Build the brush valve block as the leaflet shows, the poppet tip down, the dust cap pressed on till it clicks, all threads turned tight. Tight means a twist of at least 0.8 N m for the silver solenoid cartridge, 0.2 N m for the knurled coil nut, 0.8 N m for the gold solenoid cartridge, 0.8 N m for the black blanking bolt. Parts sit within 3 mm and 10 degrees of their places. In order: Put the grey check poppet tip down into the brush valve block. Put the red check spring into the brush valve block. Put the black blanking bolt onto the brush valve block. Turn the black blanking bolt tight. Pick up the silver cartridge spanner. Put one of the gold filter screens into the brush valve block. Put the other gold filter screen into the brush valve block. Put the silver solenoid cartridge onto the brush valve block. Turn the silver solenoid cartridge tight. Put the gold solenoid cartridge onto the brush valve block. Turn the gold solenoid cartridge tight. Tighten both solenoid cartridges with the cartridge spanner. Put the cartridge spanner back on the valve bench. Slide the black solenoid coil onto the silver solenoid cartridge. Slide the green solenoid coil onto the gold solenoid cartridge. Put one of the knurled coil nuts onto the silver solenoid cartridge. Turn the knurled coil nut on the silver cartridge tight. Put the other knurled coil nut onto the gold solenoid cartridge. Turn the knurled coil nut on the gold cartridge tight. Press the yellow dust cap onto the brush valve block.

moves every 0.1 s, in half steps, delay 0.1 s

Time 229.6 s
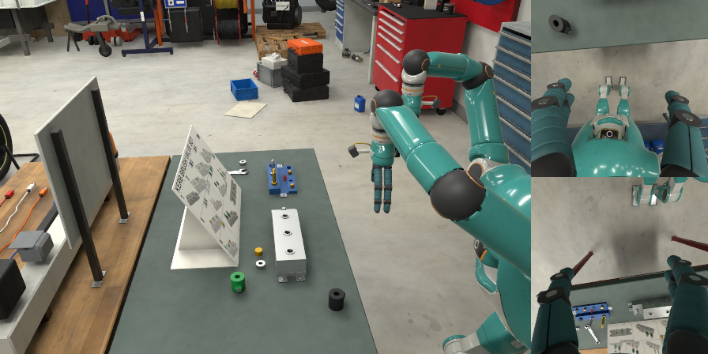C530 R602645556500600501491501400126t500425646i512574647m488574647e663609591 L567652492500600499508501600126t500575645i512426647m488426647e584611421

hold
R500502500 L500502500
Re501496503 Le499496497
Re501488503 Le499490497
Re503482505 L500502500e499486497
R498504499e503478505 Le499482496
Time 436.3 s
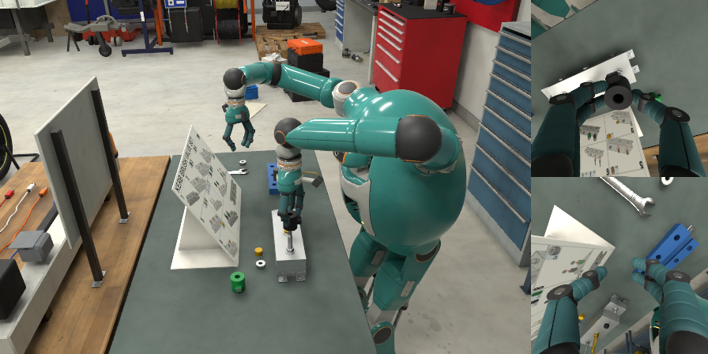C530 R471665598500600500576500565034t500474645i512525647m488525647e504621664 L510665485500600499460500409030t500524645i512477646m488477646e569592441

hold
L500502500
L498514499499496502500
L497526501497492501500
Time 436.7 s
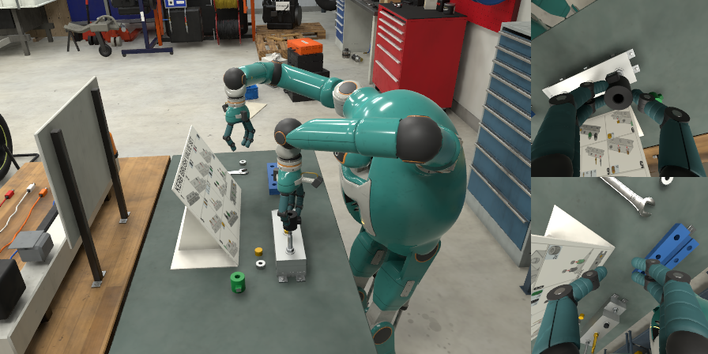C530 R471665598500600500576500565034t500474645i512525647m488525647e504621664 L510666485499600500460500408030t500524645i512477646m488477646e569592441

L500530500498494499500
L502528501
L500530500
L500536500
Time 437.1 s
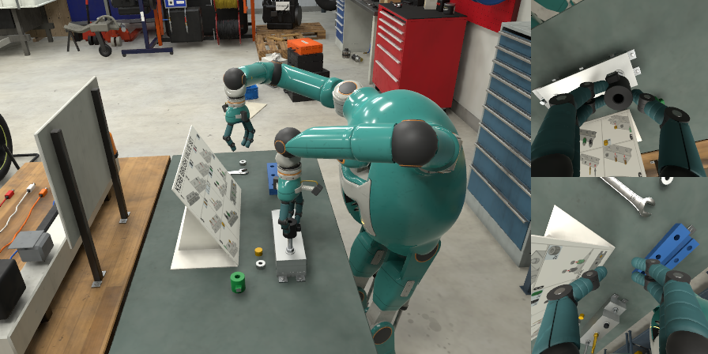C530 R471665598500600500576500565034t500474645i512525647m488525647e504621664 L510673485500600499463499407030t500524645i512477646m488477646e567595441

L500542500
L500542500
L500532500
L500520500
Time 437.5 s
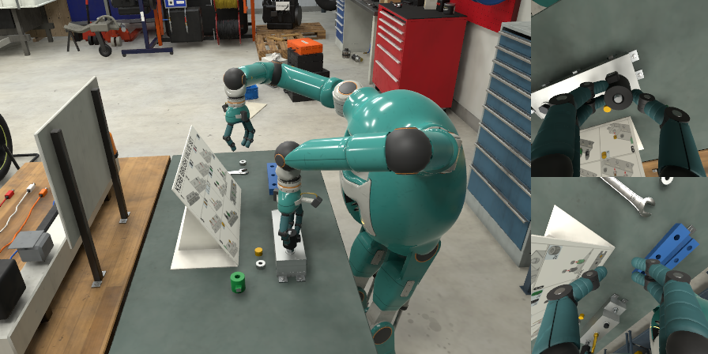C530 R471665598500600500576500565034t500474645i512525647m488525647e504621664 L510681485500600499463499407030t500524645i512477646m488477646e565597441

hold
L500502500
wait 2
L500504500t500490497i500507498m500508498
Lt500497499i500503499m500503499
Lt500501500i500499500m500499500
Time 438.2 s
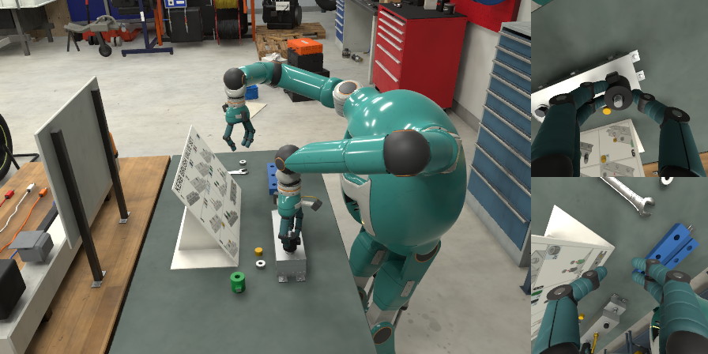C530 R471665598500600500576500565034t500474645i512525647m488525647e504621664 L510682485500600499463499407030t500524645i512477646m488477646e564599440

Lt500502500i500498500m500498500
Lt500503500i500497500m500497500
Li500497500m500497500
Lt500502500
hold
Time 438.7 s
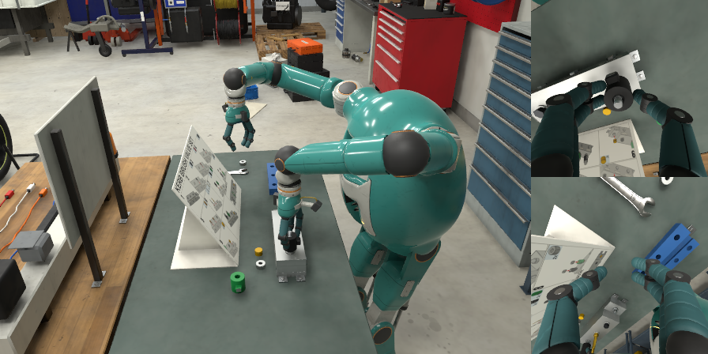C530 R471665598500600500576500565034t500474645i512525647m488525647e504621664 L510683485500600499463499407038t500528645i512473646m488473646e564599440

Lt500501500i500499500
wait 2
L500472500t500502500i500498500m500498500
L498446499500502500500
L487438494500514500500e513474506
L475450488500532500500
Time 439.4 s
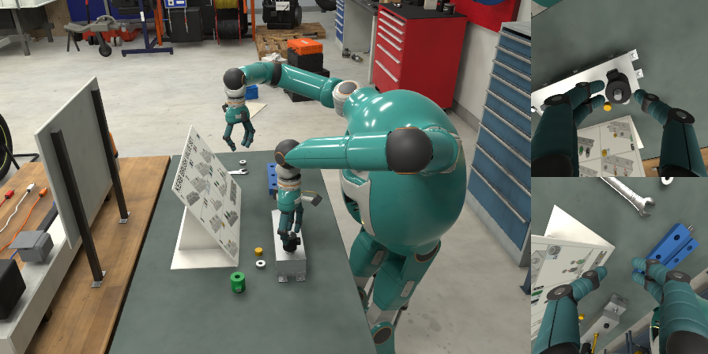C530 R471665598500600500576500565034t500474645i512525647m488525647e504621664 L510677485500600499462499407041t500530645i512471646m488471646e566597440

L449480475500564500500
L429516465500590500500e460550500
L419540458500602500500e452590491
L419556458500604500500e450598499
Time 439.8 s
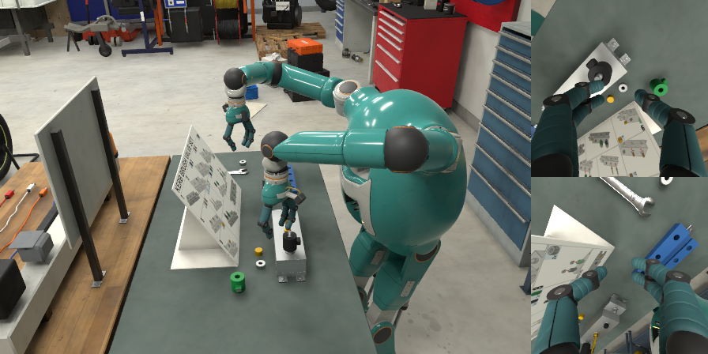C530 R471665598500600500576500565034t500474645i512525647m488525647e504621664 L500672480500600500426500433043t500530645i512471646m488471646e562599442

L423560459499600502500
L424558461499598504500
L431554468499588502500
L443544474497570501500
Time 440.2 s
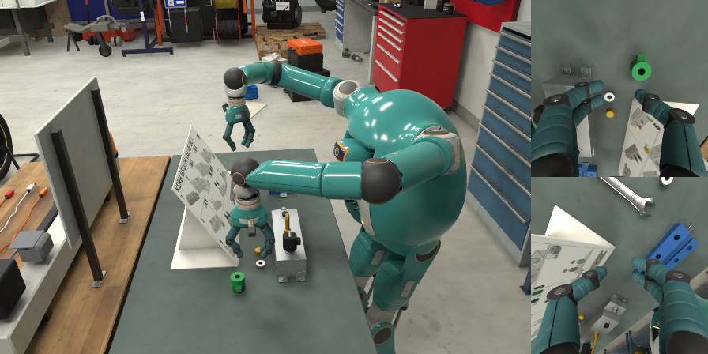C530 R471665598500600500576500565034t500474645i512525647m488525647e504621664 L483685471500600501400500501043t500530645i512471646m488471646e551617444

L464528482499544504500
L484510491499520504500
L498502499499506502500
hold
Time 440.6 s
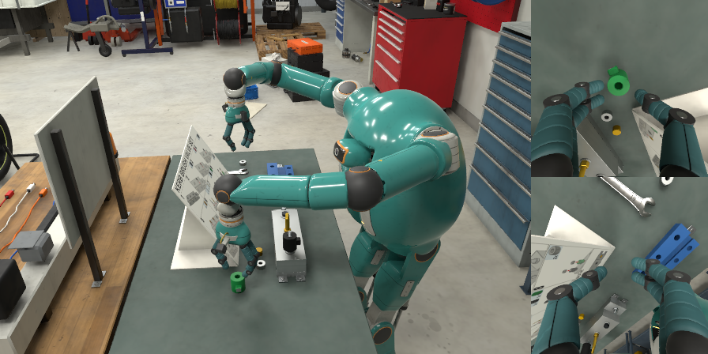C530 R471665598500600500576500565034t500474645i512525647m488525647e504621664 L474691467500600500407500537043t500530645i512471646m488471646e546623448

L500500500
L499510497
L501528498
L500542500
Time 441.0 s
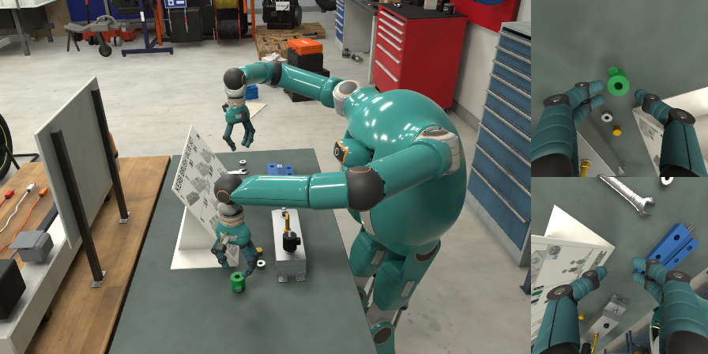C530 R471665598500600500576500565034t500474645i512525647m488525647e504621664 L474692467500600500407500537043t500530645i512471646m488471646e546623448

L500542500
L500532500
hold
L500504500
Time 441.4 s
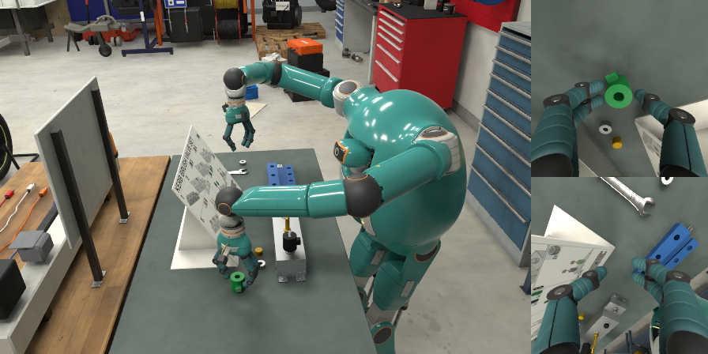C530 R471665598500600500576500565034t500474645i512525647m488525647e504621664 L474700467500600500407500537043t500530645i512471646m488471646e545627448

hold
hold
Lt500495500i500505500m500505500
hold
Lt500495500i500505500
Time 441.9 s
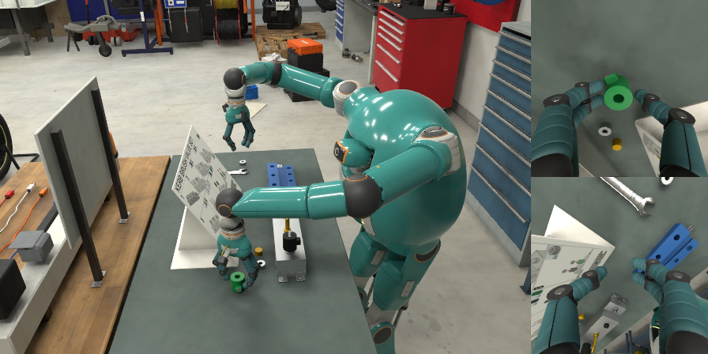C530 R471665598500600500576500565034t500474645i512525647m488525647e504621664 L474701467500600500407500537038t500528645i512473646m488473646e545627448

Lt500495500i500501500m500505500
Lt500499500i500499500
Lt500498500i500502500m500501500
Lt500493498i500507499m500504499
Lt500488496i500510497m500508497
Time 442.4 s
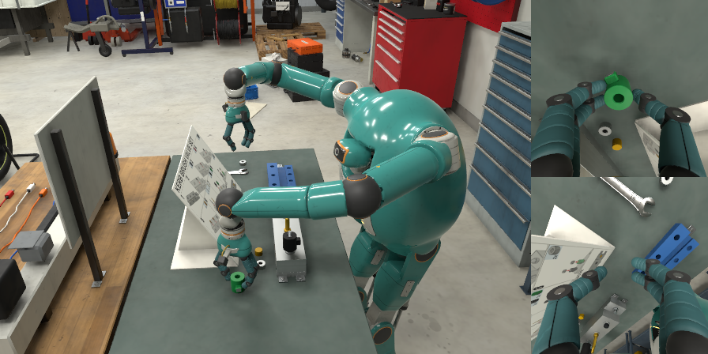C530 R471665598500600500576500565034t500474645i512525647m488525647e504621664 L474701467500600500407500537033t500525646i512474647m488475647e545627448

Lt500487495i500510497m500510497
Lt500486495i500510497m500511497
Lt500487496
hold
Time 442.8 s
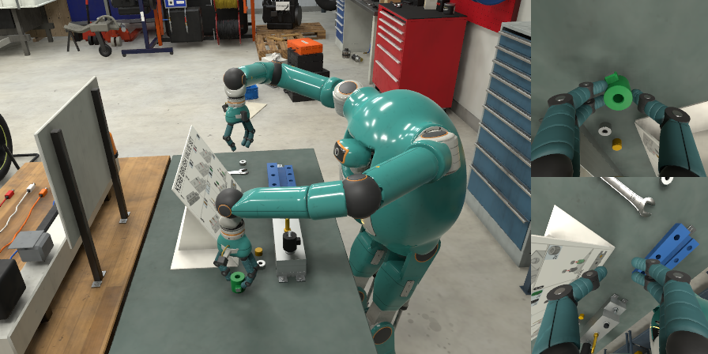C530 R471665598500600500576500565034t500474645i512525647m488525647e504621664 L474701467500600500407500537030t500523645i512476646m488476646e545627448

hold
L501480503
L505460506498496499500
L514450517500482500500
L526450529500466500500
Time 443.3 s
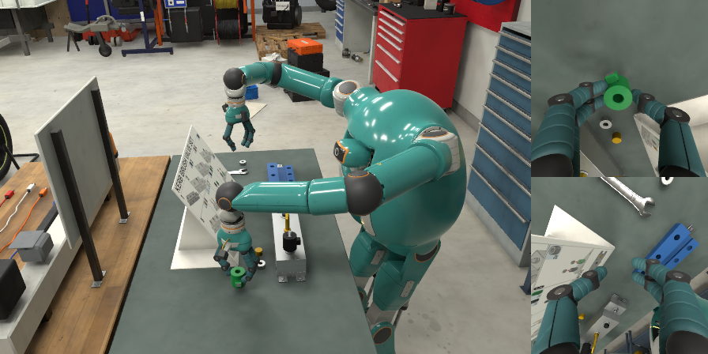C530 R471665598500600500576500565034t500474645i512525647m488525647e504621664 L475695468500600499406500534030t500523645i512476646m488476646e546625448

L542446547500446500500
L555442564500430500500
L565438573501420498500e522446490
L568436576501414498500e520444498
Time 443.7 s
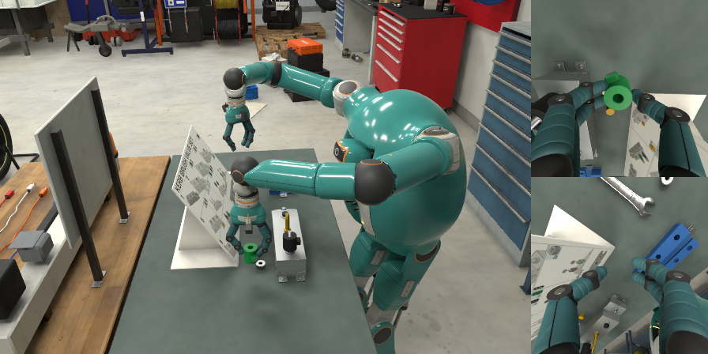C530 R471665598500600500576500565034t500474645i512525647m488525647e504621664 L487682482499600499401499483030t500523645i512476646m488476646e551614444

L569436579501412498500e518446504
L568434578503414499500e517446507
L564446571503420497500e508452513
L557454564501428498500
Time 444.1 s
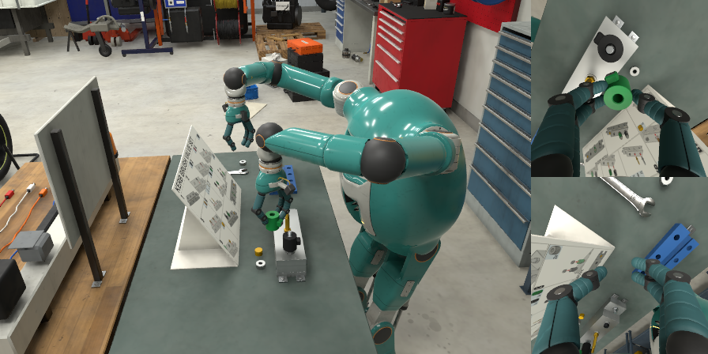C530 R471665598500600500576500565034t500474645i512525647m488525647e504621664 L500670496499600500425499433030t500523645i512476646m488476646e554605445

L544470552501442498500
L532490537501458498500
L517500520501478498500
hold
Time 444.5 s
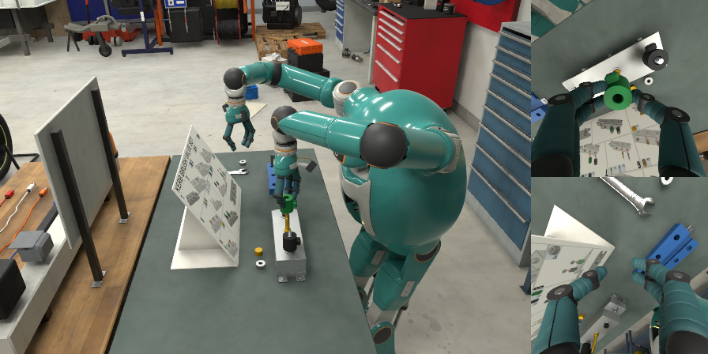C530 R471665598500600500576500565034t500474645i512525647m488525647e504621664 L509665506500600499456499410030t500523645i512476646m488476646e555598448

hold
hold
L500512500502494501500
L500526500501490503500
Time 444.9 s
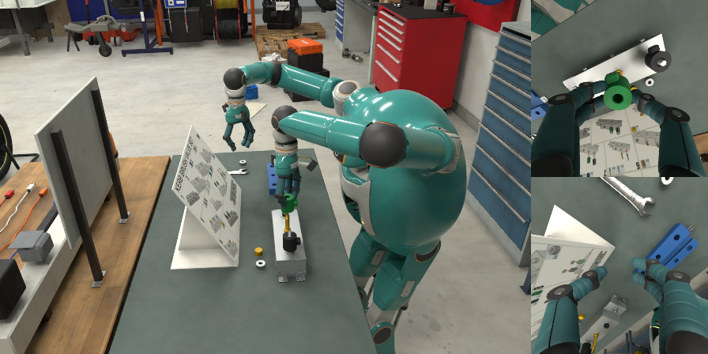C530 R471665598500600500576500565034t500474645i512525647m488525647e504621664 L509665506500600500458500409030t500523645i512476646m488476646e555597448

L498530499
L498528499500498500500
L500532500
L500536500
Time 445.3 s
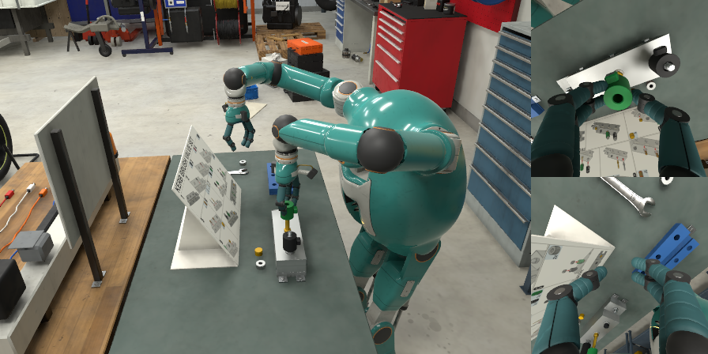C530 R471665598500600500576500565034t500474645i512525647m488525647e504621664 L509672506500600500461500408030t500523645i512476646m488476646e554600448

L500540500
L500540500
L500532500
L500520500
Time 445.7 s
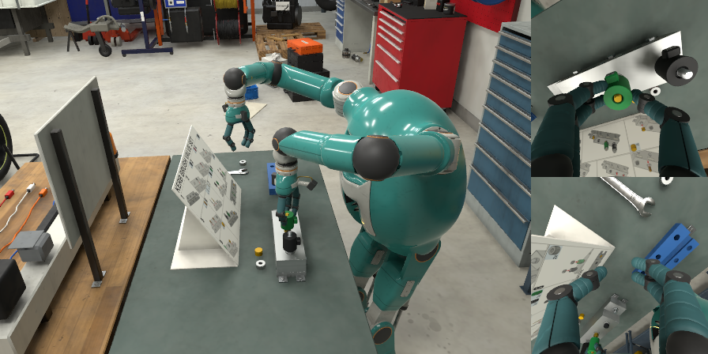C530 R471665598500600500576500565034t500474645i512525647m488525647e504621664 L509681506500600500461500408030t500523645i512476646m488476646e552604447

L500508500
L500502500
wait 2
L500502500t500494498i500505499m500506498
Lt500501500i500501500m500501500
Lt500502500i500498500m500498500
Lt500502500i500497500m500497500
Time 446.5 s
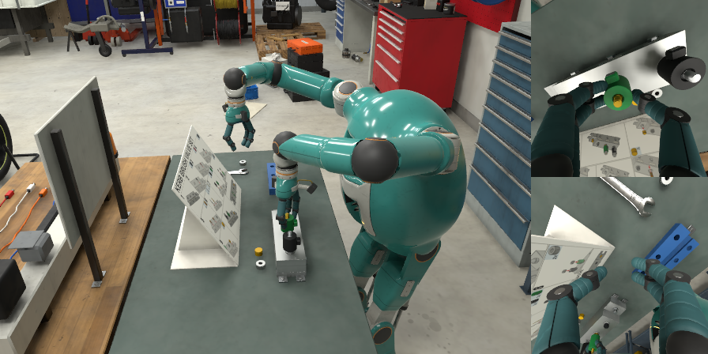C530 R471665598500600500576500565034t500474645i512525647m488525647e504621664 L509682507499600500461500408033t500525645i512475646m488475646e551606447

Lt500502500i500497500m500497500
hold
Lt500502500
Lt500502500
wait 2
L500476500t500498500i500502500m500503500
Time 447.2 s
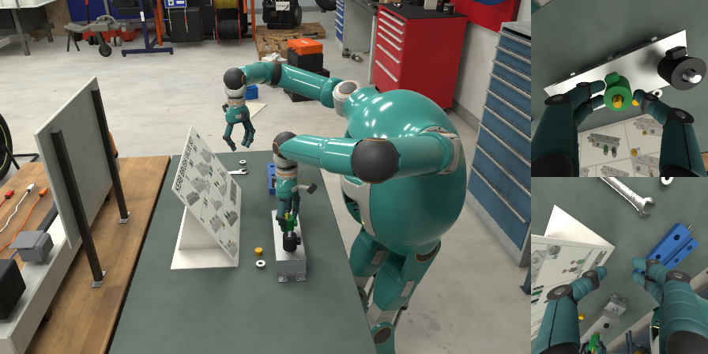C530 R471665598500600500576500565034t500474645i512525647m488525647e504621664 L509683506499600500461500408039t500528645i512473646m488472646e551606447

L500452500500498500500t500497500
L495442496500494500500t500498500i500502500m500502500
L487450488500484500500t500496499i500503499m500503499
L465478466500460500500t500501500i500499500m500500501e508486501
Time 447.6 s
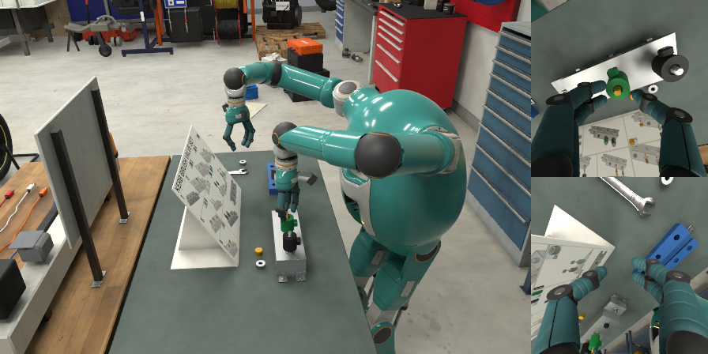C530 R471665598500600500576500565034t500474645i512525647m488525647e504621664 L508675506499600500463500407035t500526645i512474646m488475646e553602447

L444512446500436500500t500500501i500500501m500500501
L440556443501432498500t500501501i500500501
L447588450501440498500
L457594457500450500500
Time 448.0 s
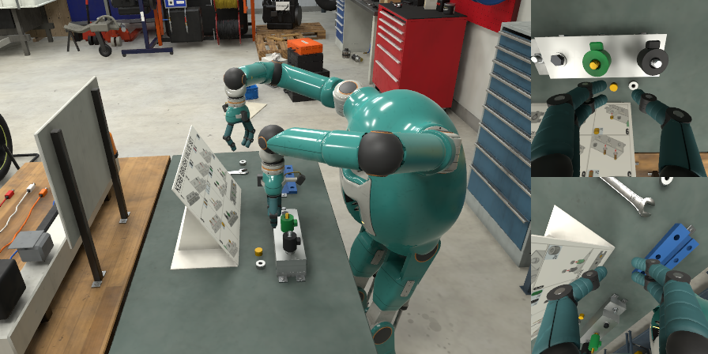C530 R471665598500600500576500565034t500474645i512525647m488525647e504621664 L498677497500600500503500400034t500526646i512474647m488475647e553603447

L465586464499458502500
L474566475499470502500
L482546484499480502500
L490524491499490502500
